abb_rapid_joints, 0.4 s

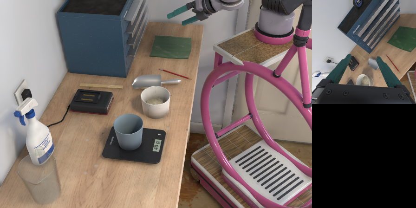R joints -102 11 0 126 -93 63 -23, 309 414 335, 72 41 -56, -2 -80 -60, 80. Camera -726 1230 1061, 62 -42 -67, -58 -82 -2
MoveAbsJ [-101.8,11.4,0.0,125.8,-93.1,63.1,-23.2], vmax, fine, tool0;
g_MoveTo 80.0;

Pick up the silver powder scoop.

MoveAbsJ [-95.8,15.3,1.3,125.1,-83.0,49.5,10.1], vmax, fine, tool0;
g_MoveTo 71.0;
